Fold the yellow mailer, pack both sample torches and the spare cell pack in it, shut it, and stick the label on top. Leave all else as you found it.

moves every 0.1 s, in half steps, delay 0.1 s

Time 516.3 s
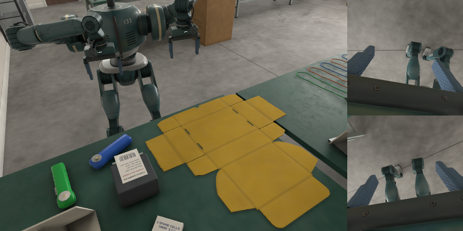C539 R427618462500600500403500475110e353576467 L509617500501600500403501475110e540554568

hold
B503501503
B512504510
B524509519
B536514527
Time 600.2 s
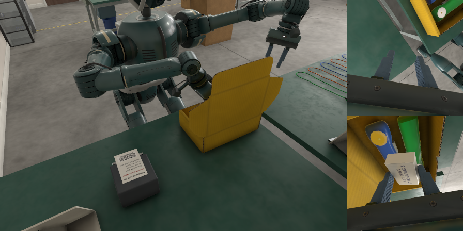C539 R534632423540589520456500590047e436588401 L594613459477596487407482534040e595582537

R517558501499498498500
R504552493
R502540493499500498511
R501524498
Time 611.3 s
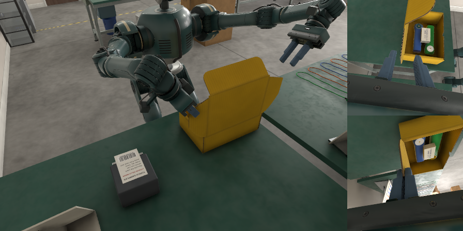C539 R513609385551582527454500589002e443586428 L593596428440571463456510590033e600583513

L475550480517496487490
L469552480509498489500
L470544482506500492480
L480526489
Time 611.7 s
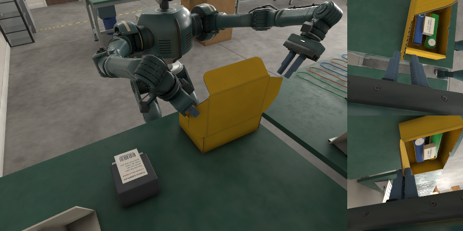C539 R513609385551582527454500589002e443586428 L590606424447580473454500589020e593583506

L493510496
hold
hold
hold
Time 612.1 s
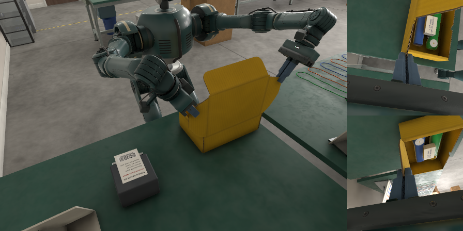C539 R513609385551582527454500589002e443586428 L587609423449582474454499589002e593585506

R500500506501516502500 L495502506501482498500
R498500513499534502500e432498502 L491502511501464498500e558502562
R496500522497548505500 L484504517501448498500
R495500526499560504500 L479504521503436497500
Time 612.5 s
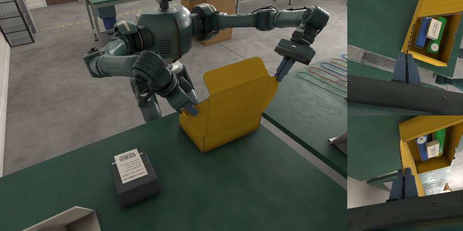C539 R513609386554582517471500596002e435587428 L586609424455582465438500579002e600585513

R500500529501566504500 L475504520505430496500
R502500529502568506500 L473504514505430496500
R508500527502566506500 L472504511506430498500e501460523
R510500526502566506500 L471506507506428500500
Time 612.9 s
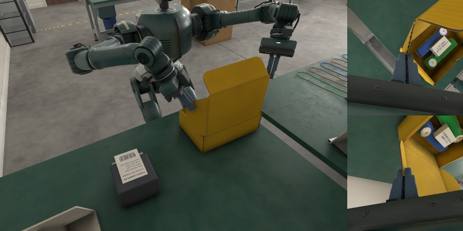C539 R512609392553584489520500598002e420585432 L581609428480584449407500537002e608582526

R514502525504568505500 L471506502506428500500
R516502525504568505500 L473506500506428500500
R519502521504566505500e542458502 L474506497508428500500
R522502516506566505500 L475508493509428502500
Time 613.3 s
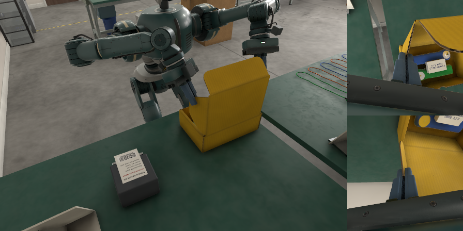C539 R515609397539585465567500575002e420578433 L574608429509585448402499483002e604573525

R520504517503562503500 L477512501498440499500e458468465
R516508520500556500500 L479518515486458494500e479474492
R504514528489538493500 L483526526476476489500
R488520535477516486500 L483532534468490484500
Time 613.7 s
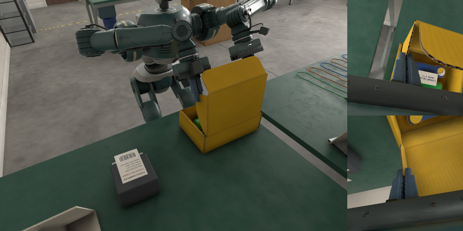C539 R518610402521585451592500539003e431571433 L569610430530580449415498447002e596565519

R478526538470502484500 L484540538465496481500
R480530537470500482500 L488542535465498479500
R481536535471502481500 L490546530465498479500
R483538532472500483500 L492548528465496481500
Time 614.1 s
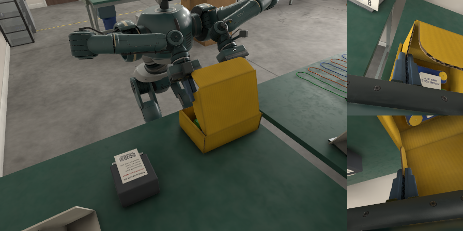C539 R515615409529569434593497537002e425573434 L565615437540560431415496447002e598565522

R487538527475500485500 L494546523468496483500e489526464
R488534522477500486500 L498542520470496484500e484528459
R492522515486500489500 L499530511481496491500
R497508505 L503516503493496498500
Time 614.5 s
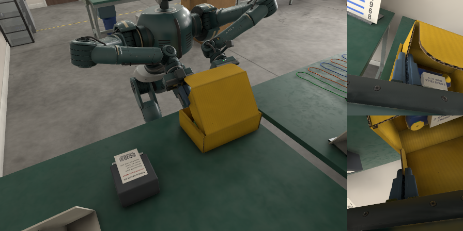C539 R512623415536549421592494539002e423579432 L562623443547532418414494449002e597571516

hold
R500498500502502499500
hold
hold
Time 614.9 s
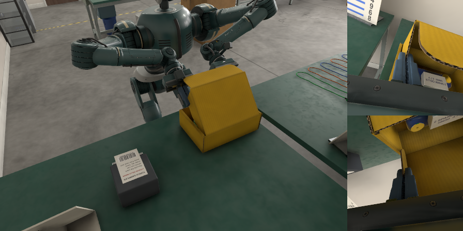C539 R511625416537547420592494539002e424580432 L561624444548528417415493449002e596572514

R500500500500500500500
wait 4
R500500500500500500500
hold
hold
hold
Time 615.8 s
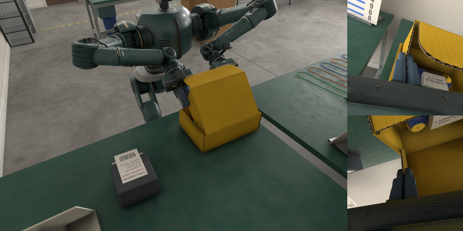C539 R511625416536546419592495539002e425580432 L561625444548528417415493449002e596572514

R500500500500500500516
hold
hold
hold
R497496505504500499504
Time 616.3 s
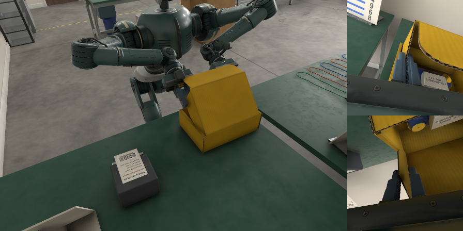C539 R511625416536546419592495539018e425580432 L561625444548528417415492449002e596573514

R489484520511500501500
R473472529516500506504
R454464526522500510500
R438458508527500515503
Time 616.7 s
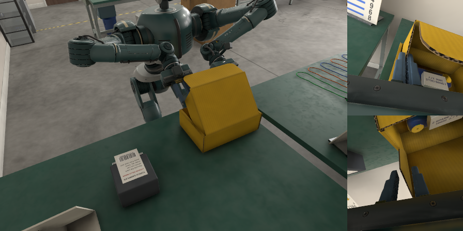C539 R509622419536551422592494538026e421578433 L561625444548528417415492449002e596573514

R434454474532500517500
R444448454534494523504
R466444458528478531500
R489446476515458537507e499476511
